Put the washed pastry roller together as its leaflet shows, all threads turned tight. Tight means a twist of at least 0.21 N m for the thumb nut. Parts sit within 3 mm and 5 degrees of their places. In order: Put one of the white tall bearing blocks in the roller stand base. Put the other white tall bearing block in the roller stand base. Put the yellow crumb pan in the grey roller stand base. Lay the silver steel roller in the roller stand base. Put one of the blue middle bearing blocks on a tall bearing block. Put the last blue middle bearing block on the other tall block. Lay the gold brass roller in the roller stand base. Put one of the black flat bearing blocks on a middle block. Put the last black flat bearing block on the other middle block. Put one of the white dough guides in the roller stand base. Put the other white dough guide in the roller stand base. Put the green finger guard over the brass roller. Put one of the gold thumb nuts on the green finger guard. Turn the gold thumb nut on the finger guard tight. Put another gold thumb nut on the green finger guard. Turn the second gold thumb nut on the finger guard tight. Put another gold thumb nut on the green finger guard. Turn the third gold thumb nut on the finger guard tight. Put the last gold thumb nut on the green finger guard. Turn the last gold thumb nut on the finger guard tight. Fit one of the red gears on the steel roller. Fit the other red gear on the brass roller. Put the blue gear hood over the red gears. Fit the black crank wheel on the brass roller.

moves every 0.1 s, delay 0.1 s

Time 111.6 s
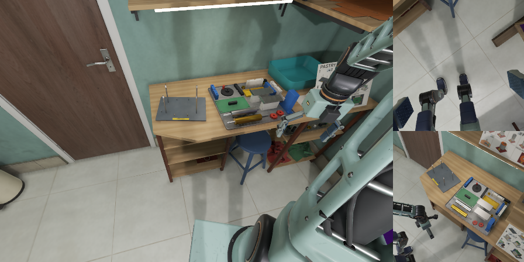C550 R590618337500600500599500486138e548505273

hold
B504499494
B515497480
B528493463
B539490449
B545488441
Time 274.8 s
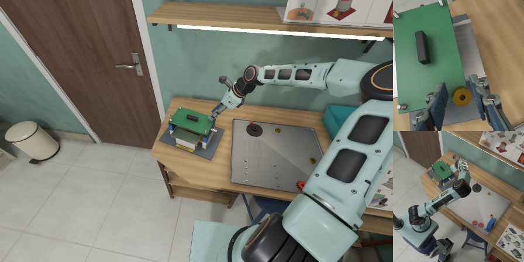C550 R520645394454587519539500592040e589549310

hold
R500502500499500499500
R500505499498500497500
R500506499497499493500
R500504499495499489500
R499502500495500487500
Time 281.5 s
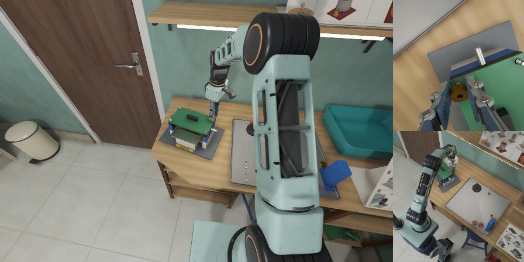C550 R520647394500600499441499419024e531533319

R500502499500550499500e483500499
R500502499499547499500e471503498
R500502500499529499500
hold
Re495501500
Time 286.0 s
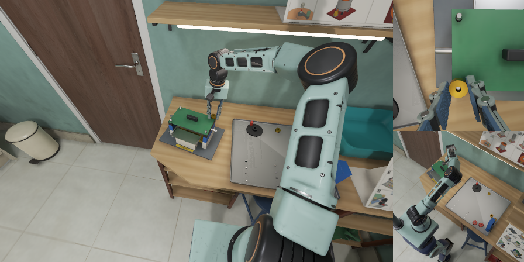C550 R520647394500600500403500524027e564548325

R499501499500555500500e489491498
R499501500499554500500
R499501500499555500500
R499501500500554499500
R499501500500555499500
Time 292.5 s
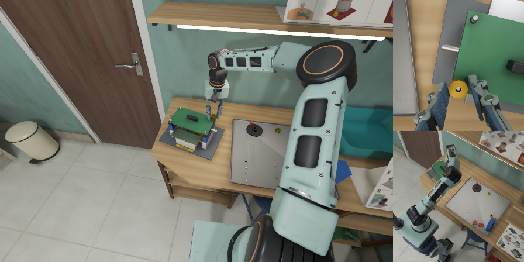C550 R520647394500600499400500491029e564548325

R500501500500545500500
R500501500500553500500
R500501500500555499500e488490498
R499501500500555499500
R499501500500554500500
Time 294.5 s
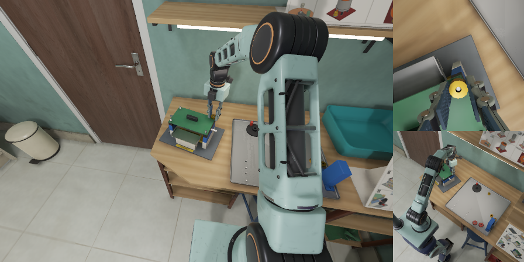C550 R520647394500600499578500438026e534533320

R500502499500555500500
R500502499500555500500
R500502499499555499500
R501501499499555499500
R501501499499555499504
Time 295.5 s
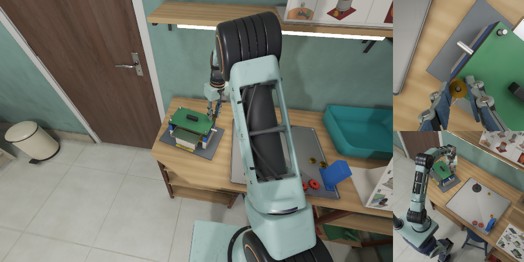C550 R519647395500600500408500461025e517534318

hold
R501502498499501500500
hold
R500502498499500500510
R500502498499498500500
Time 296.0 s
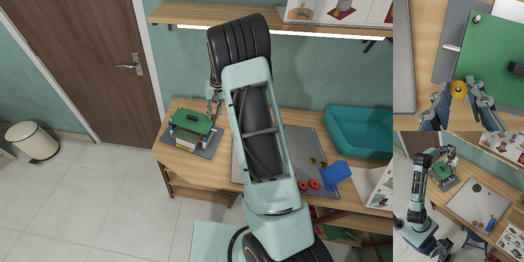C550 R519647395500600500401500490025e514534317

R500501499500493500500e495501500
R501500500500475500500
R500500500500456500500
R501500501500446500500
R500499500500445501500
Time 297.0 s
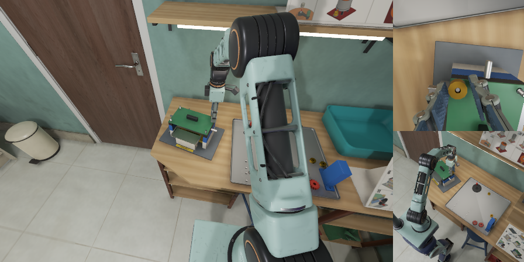C550 R520648394500600499505499400035e524533319

R500500500500445500500
R500500500500446500500
R500500500500446500500
R500500500500446501500
R500500500500446501500
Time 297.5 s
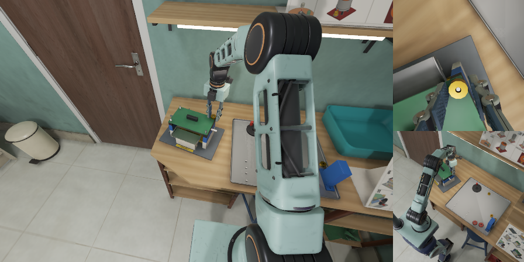C550 R520647394501600500589499455035e532533319

R500500500500445500500
R500500500500446500500
R499500500500445501500
R500500500500446501500
R500500500500446500500
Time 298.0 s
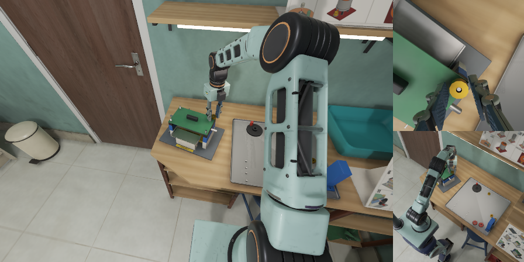C550 R519648394500600500584500555035e540534320

R500500500500446500500
R500500500500445500500
R500500500500445501500e519508503
R500500500500446501500
R501499501500446500500
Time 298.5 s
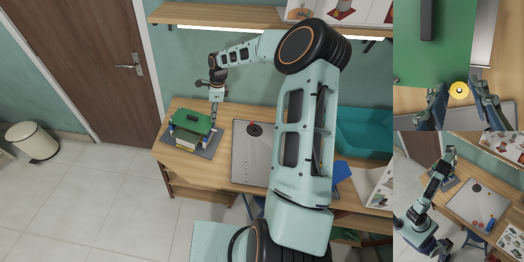C550 R520648394500600499496501600035e549538322

R500500500500445500500
R499500500500445501500
R500500500500445501500
R500500500501446500500
R500500500500446500500e518514503
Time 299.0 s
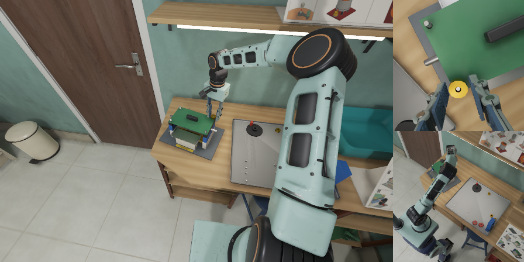C550 R519647394500600500412500547035e557542323

R500500500500449500481
R501500501500471501500
R500500499500495500500
R500500499500523500500
R500500499500544500500
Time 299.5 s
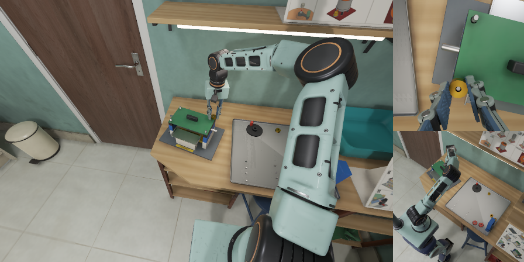C550 R520648394501600500400501498025e562547324

R500500499500553500500e489491498
R500500499499556500500
R499501499499556500500
R499501499500555499500
R499501499499554499500
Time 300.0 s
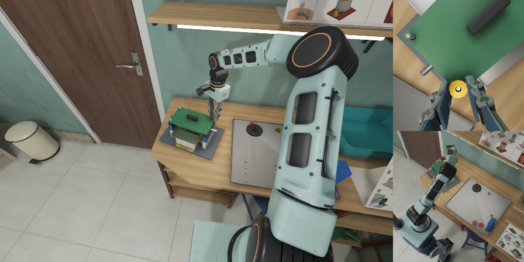C550 R520647394500600500445500584025e556541323

R499501500499554499500
R499501500499556499500
R499501500499554500500e487495499
R499501500499555500500
R499501500499555499500
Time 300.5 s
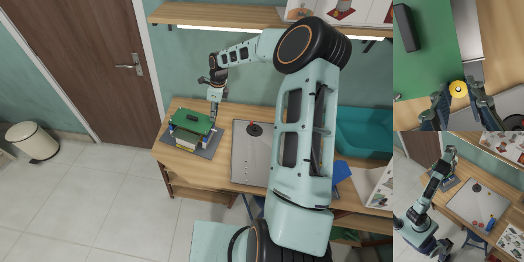C550 R520647394500600500544500590025e548537322

R499501500499555499500
R499501500500555500500
R500501500500555500500
R500501500500554499500
R500502500500555499500e487498499
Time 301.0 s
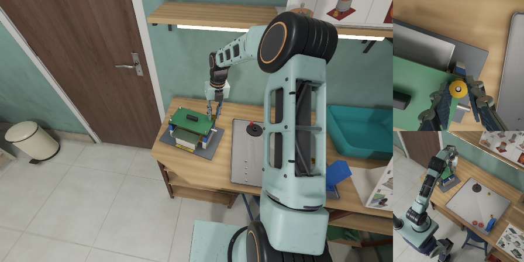C550 R520647394500600500600500507025e539534320

R500502500499555499500
R500502500499554499500
R500502500499554499500
R500502500500554499500
R500502500500556499500
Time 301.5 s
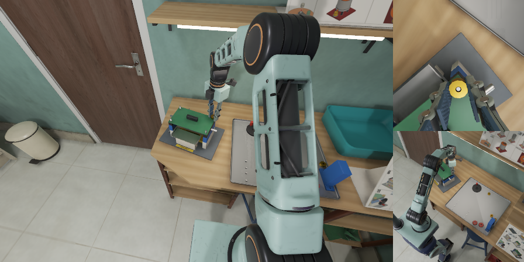C550 R519647394500600500556500417025e531533320

R500502500499555499500
R501502499499555499500
R501502499499555499500
R501502499499555499500
R501502499499554499500
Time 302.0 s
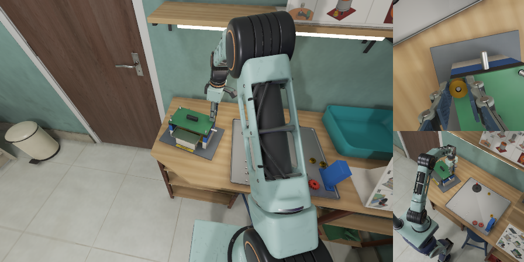C550 R519647394500600500457500410025e522533318

R501502499499555499500
R501502499499555499500
R501503499498551499500
R501502499498531500500
R501502499499510500500
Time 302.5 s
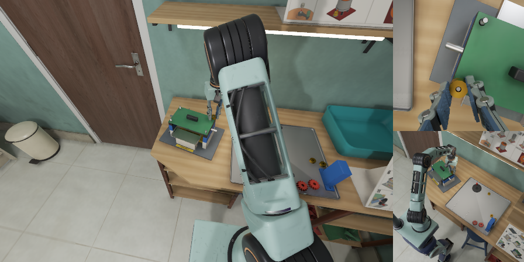C550 R520647395500600500401500486025e513535318

hold
hold
R501502499500498500510
R501502499500494500500
R500502499499476500500
R500500500500458500500
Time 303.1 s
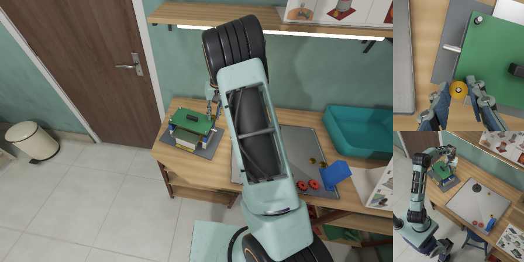C550 R520648394500600500401500486032e513535317

R500500500500450500500
R501500499500449500500
R500500500500449501500
R500499500500448501500
R500499501500449501500
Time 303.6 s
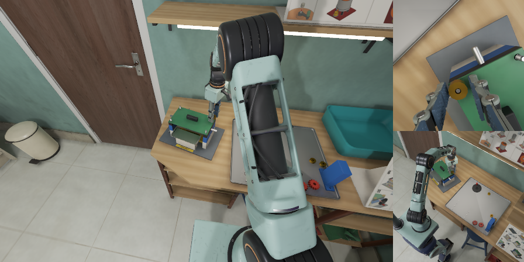C550 R520648394501600499449500414035e520534318

R499500500500449501500
R500500500500449501500
R500500500501448501500
R500500500501449500500
R500500500500450500500
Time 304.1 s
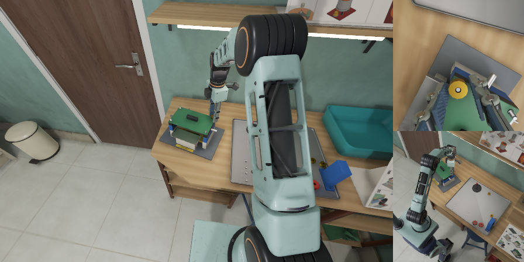C550 R520648394500600500544500410035e528533319

R500500500500449500500
R501500500500449501500
R500500500500449501500
R500500500500449500500
R500500500500448500500
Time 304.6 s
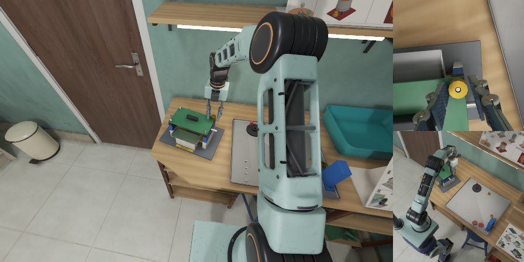C550 R520648394500600500599500485035e535533320

R500500500500450500500e518505503
R500500500500450500500
R500500500500453501482
R499500500500472501500
R500500500500496500500
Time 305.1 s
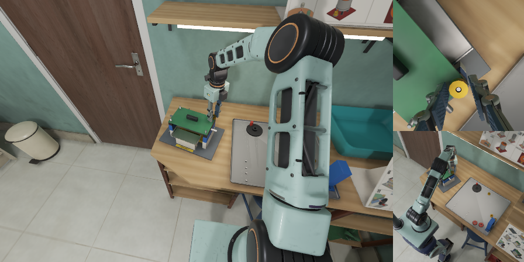C550 R520648394500600500569500573034e544536321

R499500500500521500500
R500500500500541500500
R500500500499549499491
R500500500499550499500
R500500500500551499500
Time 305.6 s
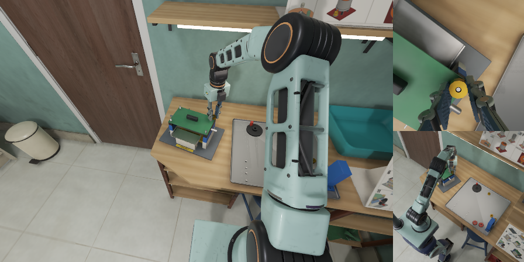C550 R520648394500600500593500537025e540535321

R500500500500550499500
R500500500500550499500
R500500500500550499500
R500500500500550499500
R500501500499549499500
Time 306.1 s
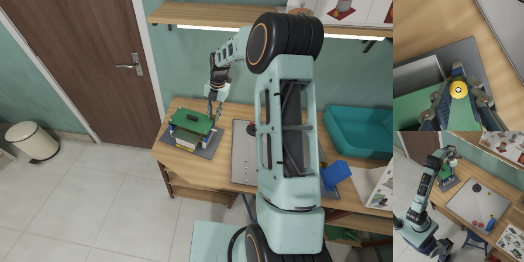C550 R520648394500600500583500444025e532533319

R500501500499549499500
R500501499499550499500
R500501499499550499500
R500501499499549499500e488502500
R500501499499550499500
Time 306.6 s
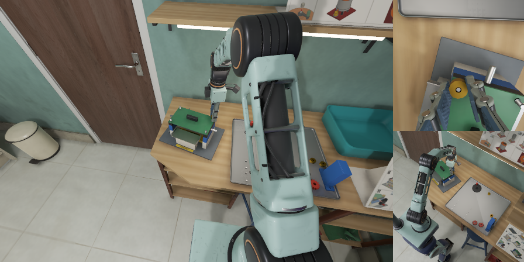C550 R520648394500600500504500400025e524533318

R500501499499550499500
R501501499499549499500
R501501499499546499500
R500501499499528500500
R500501499499509500500
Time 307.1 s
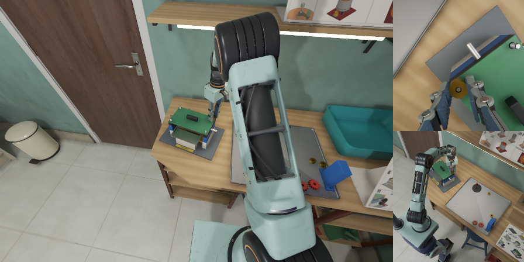C550 R520648394500600500422500438025e517534318

hold
R501501499499500500500
R501501499499502500500
R501501499499513500500
R500501499499525500500
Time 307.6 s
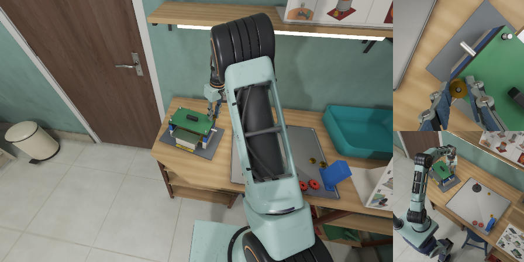C550 R520648394500600500416500446025e516534318

R500501499499530500500
R500501499499529500500
R501501499499518500500
hold
hold
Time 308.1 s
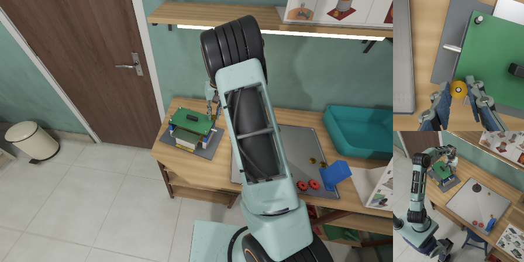C550 R520648394500600500401500489025e512535317

R500501499500499500510
R500501499500494500500
R500501499499476500500
R500500500500458500500
R501500501500450500500
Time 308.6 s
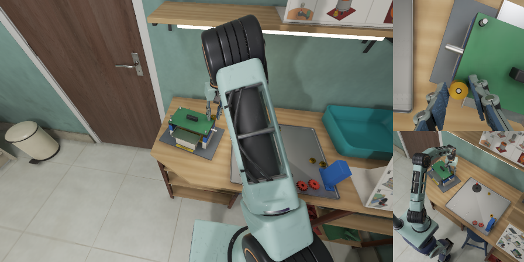C550 R519648394500600500403500474035e513535318

R500500500500449500500
R500500500500449501500
R500500500500449501500
R500500501500449501500
R500500501501453500482
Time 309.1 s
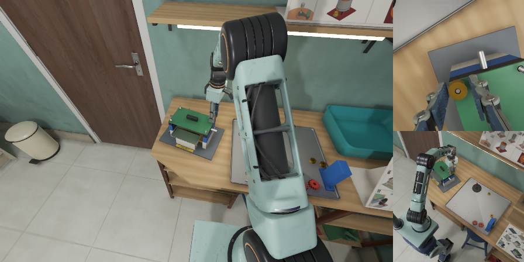C550 R520648394500600499467499406035e521533318

R500500500501472500500
R500500499500495500500
R500500499499518500500
R500500499499535500500e494501500
R500500499499543500491
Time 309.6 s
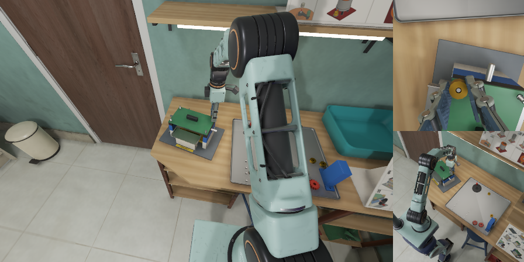C550 R520648394501600500498500400025e523533318

R500500499499543500500
R500500499499542500500
R500500499499540500500
R500500500499525500500
hold
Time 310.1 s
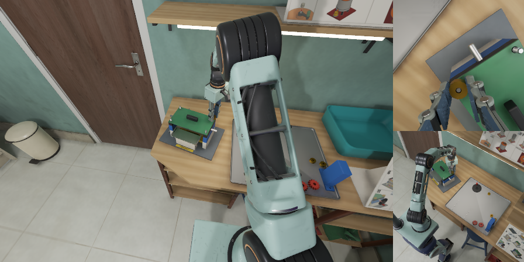C550 R520648394500600500427500432025e517534318

hold
hold
R500500500500499500511
R500500500500494500500
R500500500500477500500
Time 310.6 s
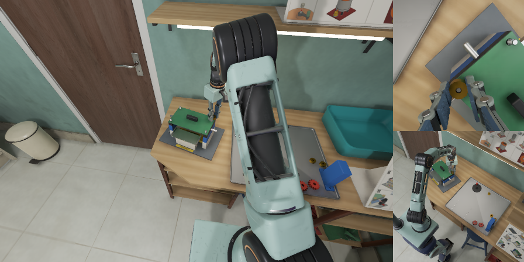C550 R520648394500600500422500437027e517534318

R500500500500459500500
R500500500500451500500
R500500500500448501500
R500500500500448501500
R500500500500450500500
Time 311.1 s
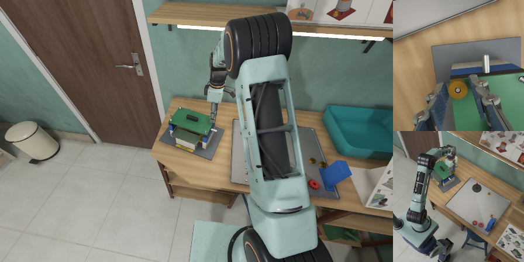C550 R520648394500600500485500401036e523533319

R500500500500449500500
R500500500500449501500
R500500500500450501500
R500500500500449500500
R500500500500450500500
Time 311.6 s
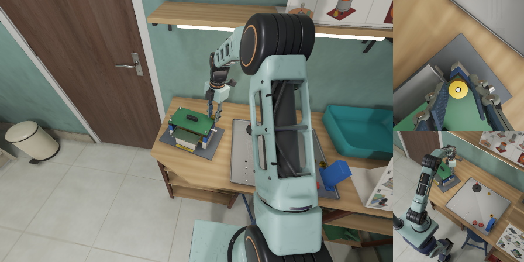C550 R520648394500600500573500432036e530533319

R500500500500453501481e517503502
R500500500500472501500
R500500500500496500500
R500500500500522499500
R500500500500543499500
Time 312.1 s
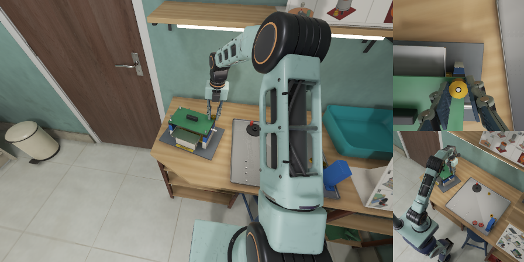C550 R520648394500600500599500486025e536534320

R500500500500551500491
R500500500499552500500
R500500500499552499500
R500500500499551499500
R500500500500551499500
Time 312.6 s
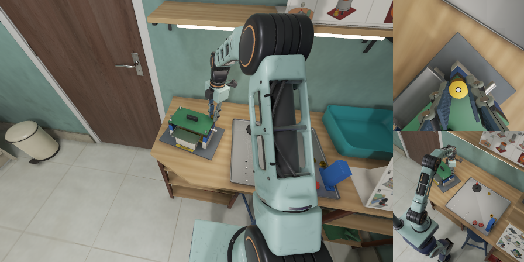C550 R519648394500600500550500413025e528533319

R501500499499552499500
R501500499499553499500
R501500499499549499500e488502500
R501500499499531499500
hold
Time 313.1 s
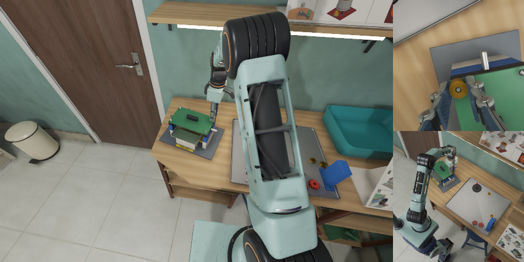C550 R520648394500600500457500410025e521533318

hold
hold
R501500499499515500500
R501500499499527499500
R501500499500520499500
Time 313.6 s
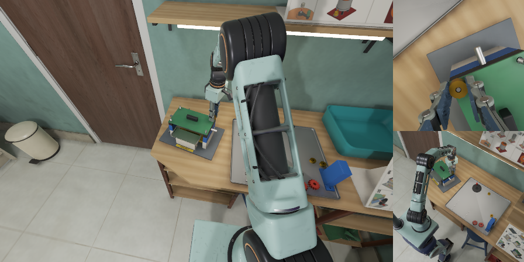C550 R519648394500600500442500419025e519534318

hold
R501500499500502500500
hold
R501500499499501500510
hold
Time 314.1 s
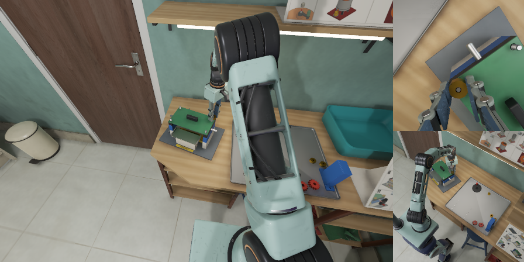C550 R520648394500600500429500430025e517534318

hold
hold
R499500500
R499498500
R500494500
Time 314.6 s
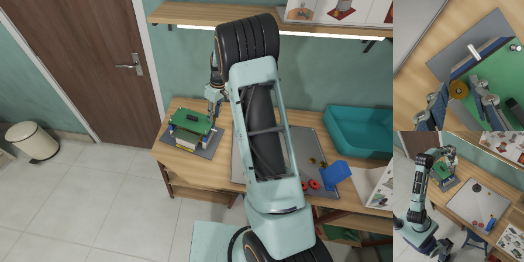C550 R520648394500600499428500430035e517534318

R504487499500499500500
R509482497500497500504
R521480493500494500500
R532482488500491500500
R543487484500489500500
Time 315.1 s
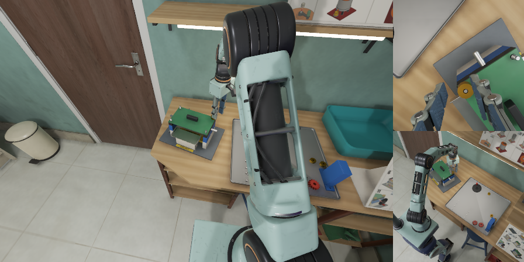C550 R526640392500600500433500426039e520530315

R549492482500487500500
R554497480500486500500
R555500479500486500500
R555502480499487500500
R553503481499487500500
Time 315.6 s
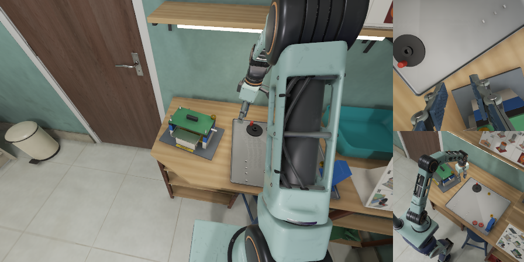C550 R554637382500600500454500411039e534522309

R554504480500486500500
R554505480500486499500
R553506480500487499500
R553508480500487500500
R553509481500487500500
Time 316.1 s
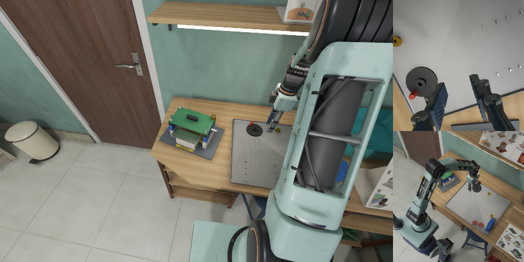C550 R584640370500600500478500402039e548521306

R554510481500486499500
R553511481500486499500
R552512480500487500500e533510496
R553514481500487500500e535513496
R552517481500486500500e534515497
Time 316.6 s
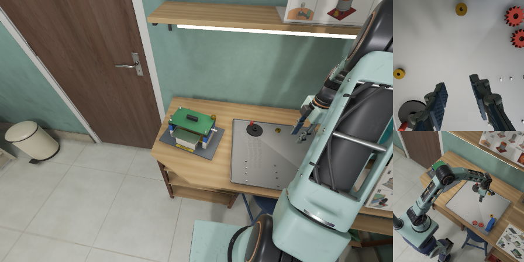C550 R613646360500600499503499400039e565525305

R550521482500486499500e534518498
R547524483500487499500e532520498
R540526485501488499500
R531526488501490500500
R519520493500493500500
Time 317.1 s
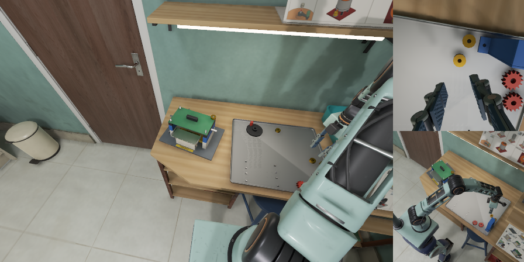C550 R638659350500600499528499404039e583536304

R511514496500496499500
R504507499501498499500
hold
hold
hold
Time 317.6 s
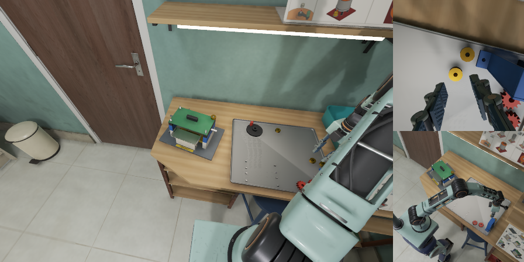C550 R642664349500600500534500406039e589541304

R500503501
R500507502
R501514503500499499500
R501520503
R500522502
R500521502
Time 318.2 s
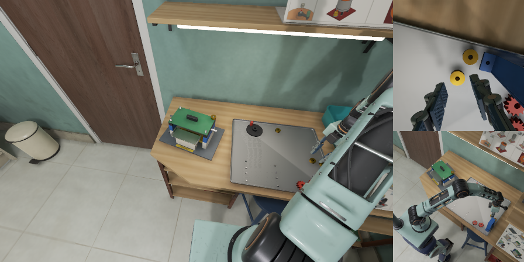C550 R643670350501600500534499406039e590544306

R500518501
R500515500
R500509500
R500505500
R500502500
